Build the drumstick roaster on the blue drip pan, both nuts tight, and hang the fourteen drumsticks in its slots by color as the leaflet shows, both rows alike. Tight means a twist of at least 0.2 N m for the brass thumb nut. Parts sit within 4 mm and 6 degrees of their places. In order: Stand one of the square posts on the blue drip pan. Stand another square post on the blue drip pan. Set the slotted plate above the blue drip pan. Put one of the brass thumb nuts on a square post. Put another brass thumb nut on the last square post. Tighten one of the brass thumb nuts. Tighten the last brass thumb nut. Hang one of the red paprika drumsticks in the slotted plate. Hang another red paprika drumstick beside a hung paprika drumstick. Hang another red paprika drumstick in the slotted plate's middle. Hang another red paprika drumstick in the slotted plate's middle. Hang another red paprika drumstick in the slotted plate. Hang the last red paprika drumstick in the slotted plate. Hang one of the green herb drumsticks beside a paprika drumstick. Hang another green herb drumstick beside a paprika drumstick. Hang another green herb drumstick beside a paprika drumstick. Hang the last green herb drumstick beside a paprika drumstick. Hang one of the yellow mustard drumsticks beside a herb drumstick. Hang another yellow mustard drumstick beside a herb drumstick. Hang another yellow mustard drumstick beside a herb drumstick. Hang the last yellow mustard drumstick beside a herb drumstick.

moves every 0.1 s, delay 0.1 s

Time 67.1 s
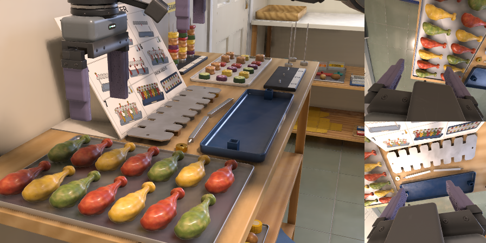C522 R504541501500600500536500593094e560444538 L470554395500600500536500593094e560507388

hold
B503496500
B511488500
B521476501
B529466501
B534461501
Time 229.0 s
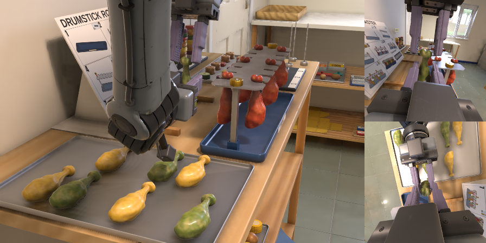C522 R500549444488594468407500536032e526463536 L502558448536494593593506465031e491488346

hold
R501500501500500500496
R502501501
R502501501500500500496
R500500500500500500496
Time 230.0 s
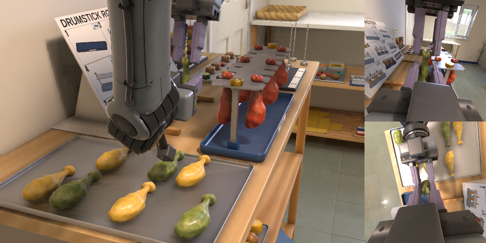C522 R501549444488594468407500536021e526463536 L502558448536494593593506465030e491488346

R500500500500500500496
hold
R500500500500500500496
R500500500500500501505 L500500500500500500515
hold
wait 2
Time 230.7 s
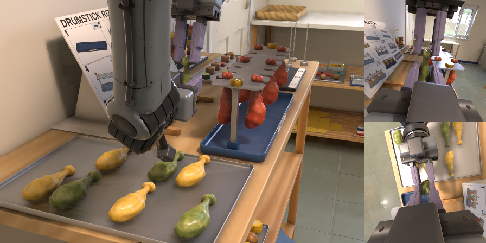C522 R501549444487594468407500536020e526463537 L502558448536494593593506465044e491488346

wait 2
L500500499
R501500503 L498501495
R503501509 L496501489
R507505519 L495503481497500501500
R511509529e517497524 L495506475492500503500
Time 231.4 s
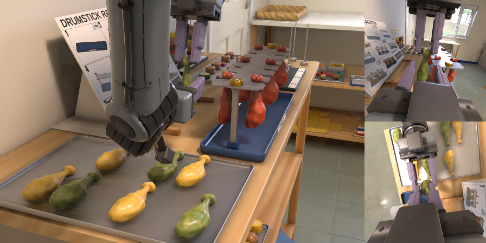C522 R502549447487594468407499536021e529463541 L501558444536494593593506465045e491486343

R515511539e524495532 L498511472484500506500
R517511547e532494537 L502515471478500508500
R520508551e538492539 L505517471473500510500
R521505554e541488538 L506518470470500511500
R520504554e543486535 L506518468470500511500
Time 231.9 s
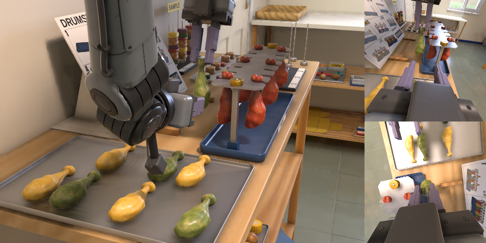C522 R512555475487594468407499536021e548459561 L502567427532542585593505463045e485468331

R520505554e545486530 L506517468470500511500
R521504554e546484526 L505517467469500511500
R521504555 L504517467469500511500
R520504554 L504516466470500512500
R520505553500500499500 L505515465470500512500e494501506
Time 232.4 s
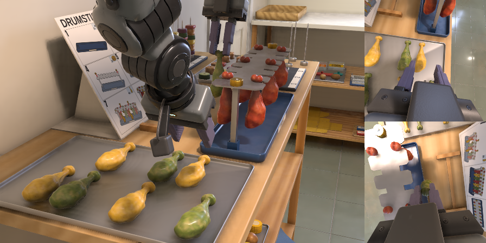C522 R522557502487594468407499536021e574450575 L505575410520583551592502461045e484459326

R521504550 L505515466470499511500
R520503545 L502515469472499511500
R521503533 L502518475477500509500
R519503520 L501521482484500506500
R514502510e512495501 L501520491491499503500
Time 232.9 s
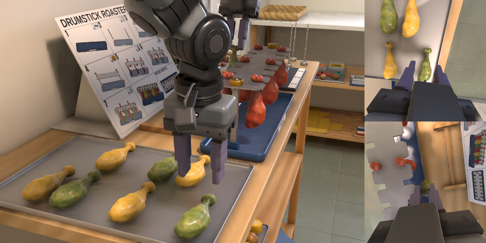C522 R535559526488594468407500536021e592445578 L507585392501600503592500460045e481467334

R509501504e506495501 L501515497
R504500501 L499508500
hold
hold
L500500500
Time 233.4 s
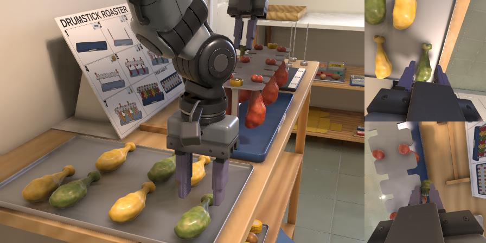C522 R537560527488594468407500536021e593444578 L507589392500600500592500461045e481470336

L500501500500500500495
R501499500 L501502500
R503499499 L501504501500501500500
R506500498 L501507502
R509501497 L501509502
R511500496 L501511501
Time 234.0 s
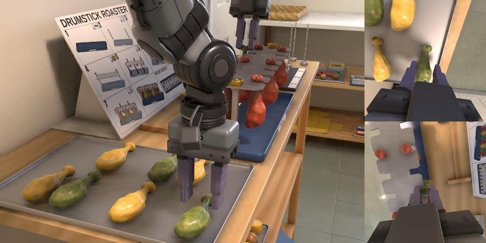C522 R540560527488594468407500536021e595443578 L507593392500600500592500460040e481472338

R512500496 L500511501
R510502497 L500510501
R507503497 L500509500
R504502498 L500507499
R502501500 L500505500
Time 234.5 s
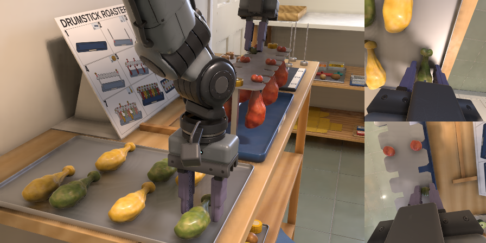C522 R544561525488594468407500536021e598444578 L508598392500600500592500460040e482475340

hold
R500500500
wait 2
R500500500500500500512 L500500500500500500496
hold
L500500500500500500496
L500500500500500500496
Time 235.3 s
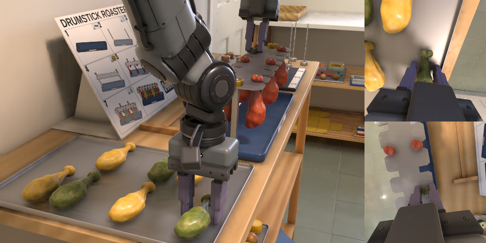C522 R545561525488594468407500536033e598444578 L507598392500600500592500460036e482475341

hold
L500500500500500500496
hold
L500500500500500500496
hold
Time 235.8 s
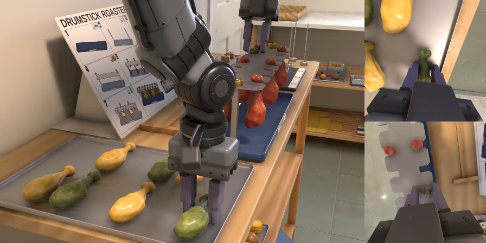C522 R545561525488594468407500536033e598444578 L507598392500600500592500460032e482475341

L500500500500500500496
R500498500 L500497500500500500505
R500494500 L500492500
R499488496 L500485501501500500500
R498484490 L501477502503500499500
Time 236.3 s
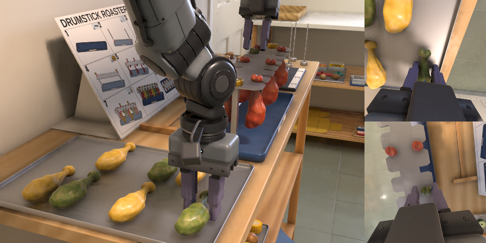C522 R544558524488594468407500536033e599442578 L508595393500600501592500460031e482473339

R495485478 L503474506507500497500
R492490464 L506477514514500494500
R491494453e468512499 L509480520521500492500e504480480
R490496447e458516496 L512482524526500490500e506483482
R489497446e454520492 L512482526529500489500e508488485
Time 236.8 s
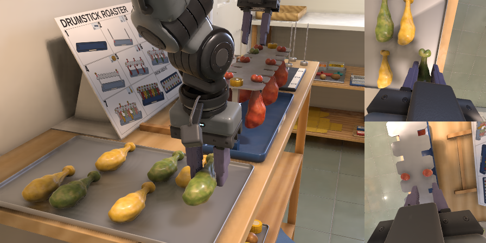C522 R540552500488594468407500536033e587447578 L512582403514592536592501461032e483463329

R489497446e452522488 L512482526530500489500
R489497446e448523482 L512481526529500490500
R489497446e447523477 L512481525529500490500
R489496446e447523471 L511481524529500489500
R490497446e448522465 L512480524529500489500
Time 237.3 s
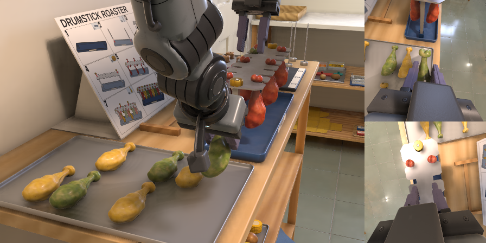C522 R534551473488594468407500536033e558460566 L518572415528560575592504462031e487464326

R490497447e451521459 L512479524529500489500
R489497447e454519455 L511479522529500489500
R489497448e459516452 L510480521528500490500
R490497451e465513453 L510481521526500490500
R491497458 L510484521520500492500
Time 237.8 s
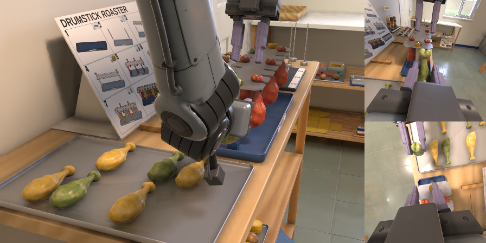C522 R528549444488594468407500536033e533470541 L524561428535507593593506464031e493479334

R492499467 L509490520512500495500
R492499478 L507495516506500498500
R495500487 L505498512
R498500493 L502500507
hold
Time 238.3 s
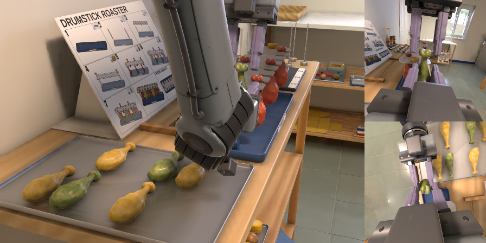C522 R525549432488594468407500536033e528472529 L527558436536494593593506465031e496486339

R499500500 L500500500
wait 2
R499500500500500500496
hold
R499500500500500500496
hold
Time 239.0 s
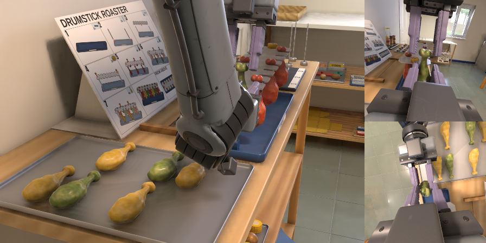C522 R525549432488594468407500536029e528472529 L527558436536494593593506465031e496486339

R500500500500500500496
hold
R501500500500500500496
hold
R500500500500500500496
hold
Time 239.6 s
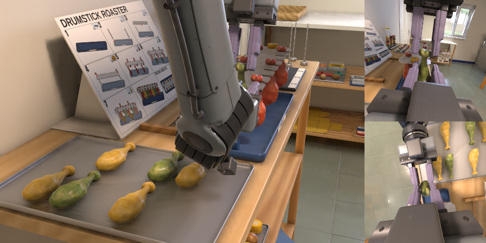C522 R525549432488594468407500536025e528472529 L527558436536494593593506465031e496486339

R500500500500500500496
hold
hold
R500500500500500500496
hold
R500500500500500500496
R500500500500500500505
hold
L500500500500500500514
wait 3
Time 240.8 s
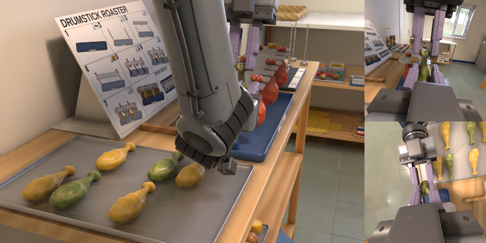C522 R525549432488594468407500536020e528472529 L527558436536494593593506465031e496486339

hold
hold
R500500501 L499500498
R502500505 L497500493
R509501510 L493502487499500500500
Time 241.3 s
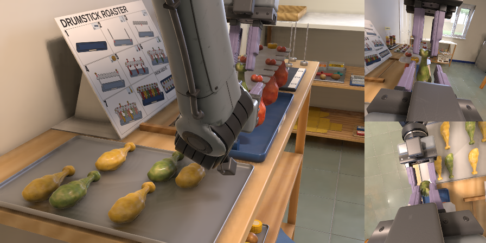C522 R526549434488594468407500536021e528472530 L526558434536494593593506465045e496485338

R519504513 L488504482497500501500
R530507516e515504518 L481507482491500503500
R538510518e520506521 L473511486484500506500
R538510525e527505529 L465513490479500508500
R534508535e534498540 L462515492475500509500
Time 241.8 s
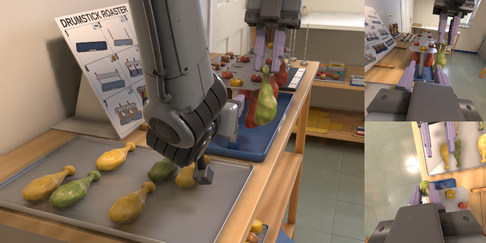C522 R542553443488594468407500536021e538475541 L514563426535518592593505464045e489474332

R527506545e540487549 L460516493473500510500
R522505551e547478552 L459517493473500510500
R520504553e554473550 L459516492473500510500
R520504553e558470544 L459515491473500510500
R520504553e571473537 L458515491473500510500
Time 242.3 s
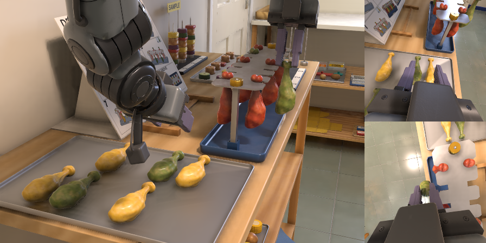C522 R556556474488594468407500536021e566463568 L489572421525571566592503462045e479460331

R519504552e585477527 L458515491473500510500
R521504553e587475516 L458514490473500510500
R521505554e575471507 L457513489472500510500
R519504553e559469502 L458513490473499510500
R515504550 L459513490474499510500
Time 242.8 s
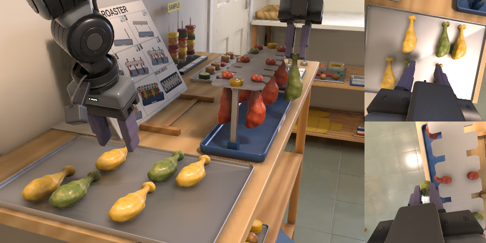C522 R567558503488594468407500536021e607448576 L465580415508597521592501462045e469459344

R509503542 L466515491478500508500
R501502532 L475519495484500506500
R497502521 L486520497490500504500
R495502512 L495517499
R496501505 L500511499
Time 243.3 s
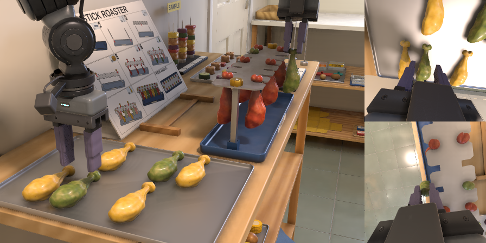C522 R567559516488594468407500536021e615441575 L456588412500600500592500461045e464465360

R498500502 L501505500
hold
hold
hold
R499500500 L500502499499500500495
R497500501 L500504499
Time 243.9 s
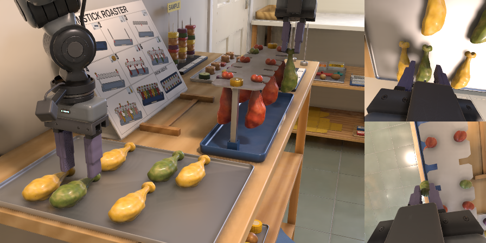C522 R566559517488594468407500536021e615441575 L456589412500600500592500461045e464466361

R494500502 L501507500500501500500
R491500503 L501510500
R489500504 L500511500
R488500505 L500511500
R490502504 L500511500500501500500
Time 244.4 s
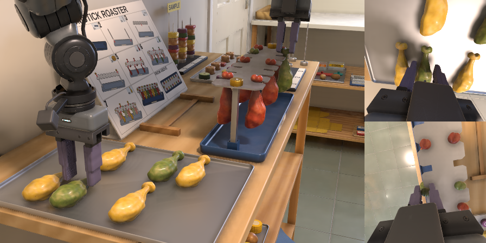C522 R561560519488594468407500536021e612442576 L456595412500600500592500460040e465469363

R493503503 L500510500e500504507
R496502502 L500507501e499502506
R498501501 L500504500
hold
hold
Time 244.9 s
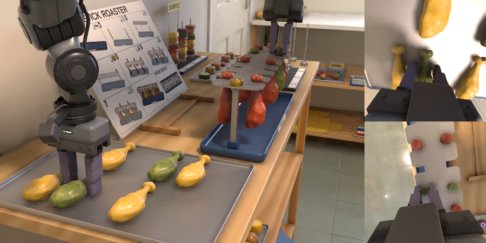C522 R559561520488594468407500536021e610443576 L456598412500600500592500460040e465471366

hold
R500500500500500500512 L500500500500500500496
hold
L500500500500500500496
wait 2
L500500500500500500496
hold
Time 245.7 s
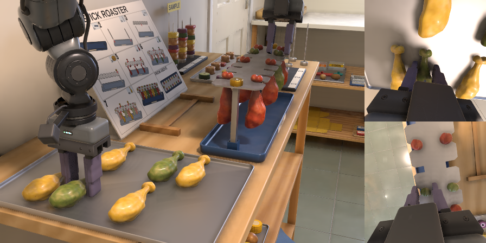C522 R559561520488594468407500536033e610443576 L456598412500600500591500460036e465471365

L500500500500500500496
hold
L500500500500500500496
hold
L500500500500500500496
R500498500 L500497500500500500505
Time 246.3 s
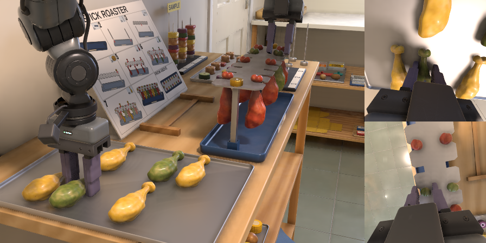C522 R559561520488594468407500536033e610443576 L456598412500600500591500460032e465471365

R500493500 L500492500
R498488497 L500484501501500500500
R494485492 L502477502503500499500
R485486482 L508475506508500497500
R475490470 L516477511514500494500
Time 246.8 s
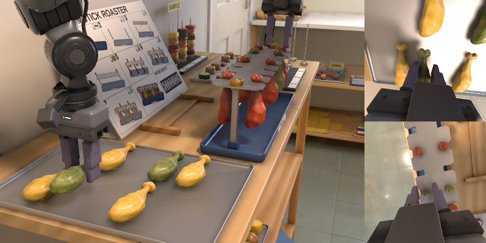C522 R554554514488594468407500536033e609443577 L459588414503600509591501460032e465465358

R469494462e455519503 L522480516521500491500
R466496459e445521500 L527482520526500490500
R465496458e442522495 L530483521528500489500
R465497457e441522489 L530482522529500489500
R465497457e440520484 L529481521530500489500
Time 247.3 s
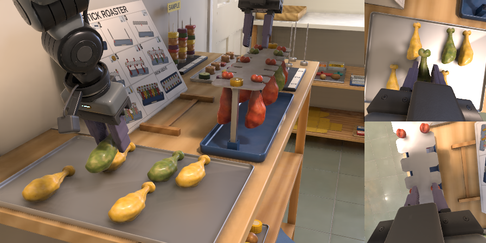C522 R535552490488594468407500536033e580455575 L474577426521581555592503461032e472462342

R465497457e441518479 L529481520530500489500
R464497457e443516474 L529481519530500489500
R464496457e446514470 L529480519529500489500
R465496457e450511467 L529479518529500489500
R465497458e454509464 L528479518529500489500
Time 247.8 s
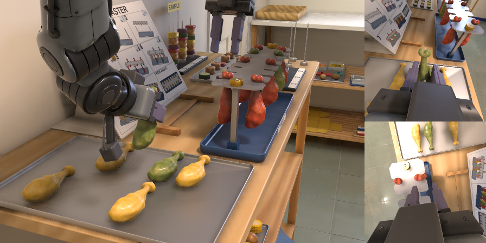C522 R515550466488594468407500536033e548463559 L490566436534533588593505462032e480471338

R466497459e459507463 L527480517528500490500
R469497460e464505464 L526481517526500491500
R475498465 L522485517520500493500
R483499472 L516491517512499495500
R489499479 L510496515506499497500
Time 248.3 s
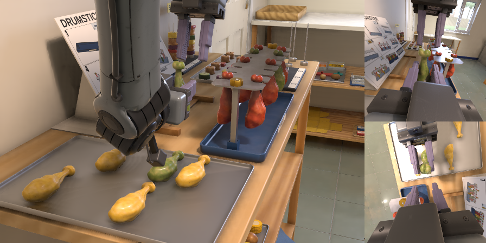C522 R501549447488594468407500536033e530466540 L501558445535495593593506465032e490486344

R494500487 L506499511
R497500493 L503500507
L501500503
hold
hold
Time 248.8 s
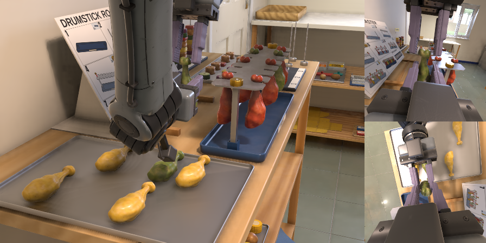C522 R500549444488594468407500536033e528467536 L503558448535494593594506465032e491488346

hold
R500500500500500500496
hold
R499500500500500500496
R499500500500499500496
R500500500500499500496
hold
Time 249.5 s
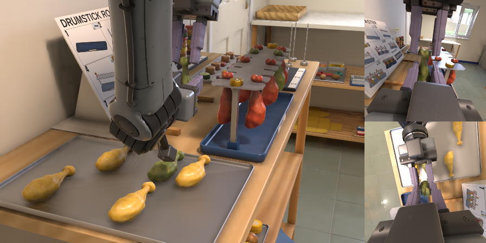C522 R500549444488594468406500535025e528467536 L503558448535494593594506465032e491487346

R500500500500501500496
R500500500
R500500500500500500496
hold
R500500500500500500496
R500500500500500500505
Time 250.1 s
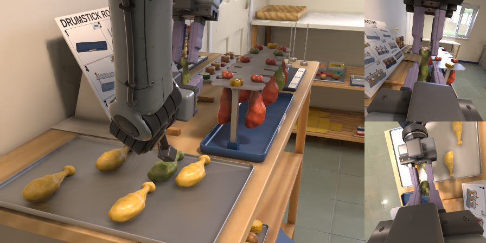C522 R500549444488594468407500536020e528467536 L503558448535494593594506465031e491487346

L500500500500501500505
hold
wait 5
L500500500500500500514
hold
hold
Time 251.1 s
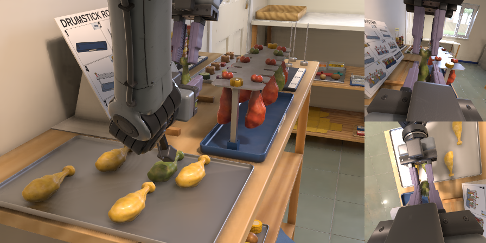C522 R500549444488594468407500536020e528467536 L503558448535494593593506465039e491488346

hold
hold
hold
R501499501 L499500497
R502499503 L497500493
R503501508 L495502487499500501500
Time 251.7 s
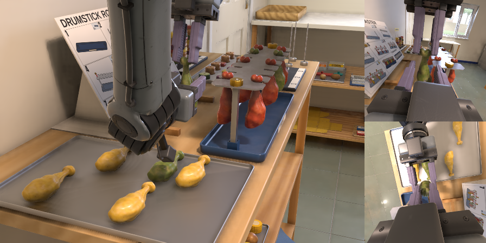C522 R501549445488594468406500535021e529467537 L502558446536494593593506465045e491487345

R504503513 L492505482495500502500
R507506518 L492508484488500504500
R510510523e516500520 L494513491481500507500
R512511528e519498524 L497516496475500509500
R513510532e522496526 L498518498471500511500
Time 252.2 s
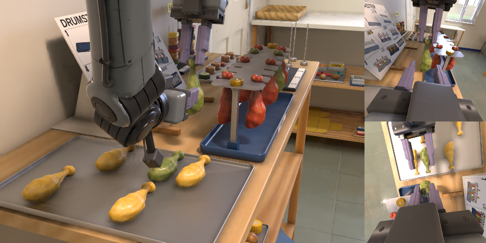C522 R506553458488594468407500536021e536467546 L499565440534530589593505463045e484476339

R513508534 L497518498470500512500
R513506534 L497518497470500511500
R514506535 L497518496469500511500e483488509
R514506535 L496517496469500511500
R512505536 L495515496469500511500
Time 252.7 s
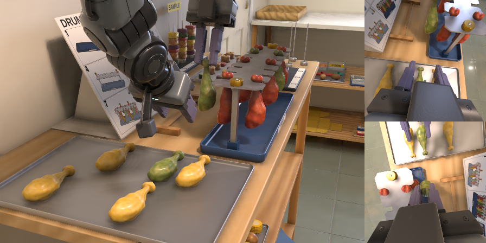C522 R512557475488594468407500536021e551464561 L497574438523576561592503461045e475468342

R513505534e527489520 L496515495469500511500
R514505529e525490517 L495515495470500512500
R514503523e522493513 L495514496471500512500
R514502515e518496509 L495516496474500510500
R513502508e514497507 L496520498480500507500
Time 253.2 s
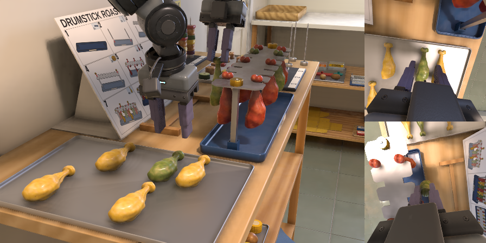C522 R521559490488594468406500535021e564460569 L494583435503600508591501459045e468474366

R511502504 L498520498487500505500
R508501502 L500517499
R504500501 L501512499
hold
hold
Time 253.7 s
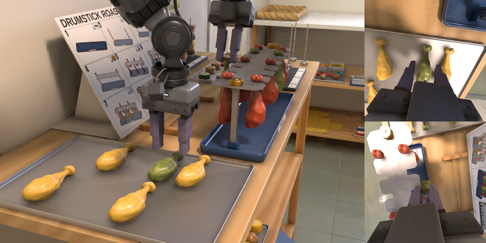C522 R524560491488594468406500535021e567459570 L494590435500600500591500459045e469479375

hold
R500499499
hold
R500500500 L500500500500500500495
R501500500 L500502500
R503500499 L500504500
R506500498 L500507499500499500500
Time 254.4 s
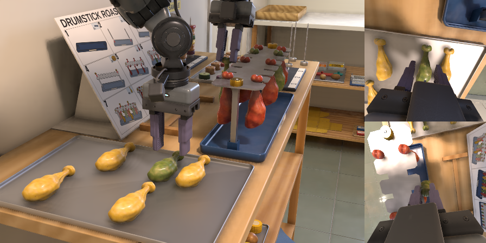C522 R524559491488594468407500535021e568459570 L494590435500600500591500459045e470479375

R509499497 L500510499
R511500496 L501511499
R512501495 L500511500
R511502496 L500510500
R508502498 L500509500
